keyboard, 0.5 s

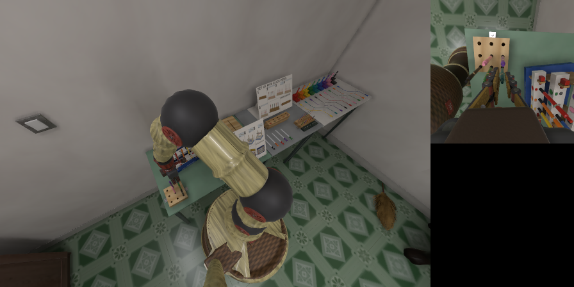R -238 833 317, -3 100 -1, -58 -1 82, 14. Camera 969, 0 82 57, 100 0 0

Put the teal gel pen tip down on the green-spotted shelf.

> a1 r16 x5
